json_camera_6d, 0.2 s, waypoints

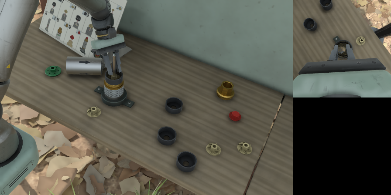R -117 -100 1255, 19 93 32, -87 31 -38, 24. Base. Camera 967, 6 -70 -71
{"arm": {"position": [-0.117, -0.100, 1.255], "rotation": [0.452, 0.208, -0.868, -0.871, 0.315, -0.378], "gripper": 0.024}, "base": [0.000, 0.000, 0.000]}

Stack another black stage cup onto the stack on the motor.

{"arm": {"position": [-0.095, -0.113, 1.228], "rotation": [0.453, 0.201, -0.869, -0.869, 0.316, -0.380], "gripper": 0.024}, "base": [0.000, 0.000, 0.000]}
